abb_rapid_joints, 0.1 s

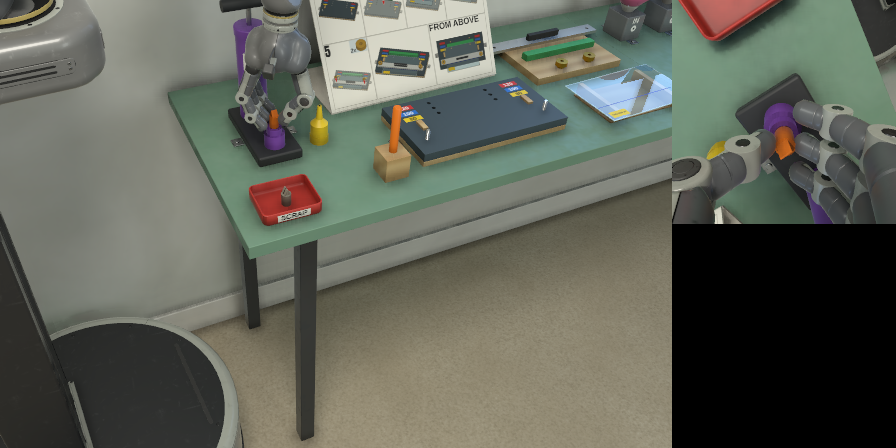R joints 22 49 28 124 -60 28 -99, 457 44 92, -7 4 -100, -79 61 8, 14, tips 0 -19 175, 30 16 177, 0 19 178, -30 17 177. Torso joints 908. Base. Camera 27 -953 792, 37 65 -67, 88 -47 3
MoveAbsJ [21.5,49.0,28.3,124.0,-60.1,27.7,-99.1], vmax, fine, tool0;
g_MoveTo 14.1;
Set_thumb [0.0,-18.8,175.4];
Set_index [30.3,16.1,177.2];
Set_middle [0.0,18.6,178.3];
Set_ring [-30.3,16.6,177.4];
Set_torso [908.3];
Set_base [0.0,0.0,0.0];

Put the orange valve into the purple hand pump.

MoveAbsJ [21.1,49.6,27.7,123.8,-60.7,27.0,-98.3], vmax, fine, tool0;
g_MoveTo 0.0;
Set_thumb [0.0,-15.4,174.2];
Set_index [30.3,16.0,177.2];
Set_middle [0.0,14.5,177.4];
Set_ring [-30.3,16.5,177.4];
Set_torso [909.2];
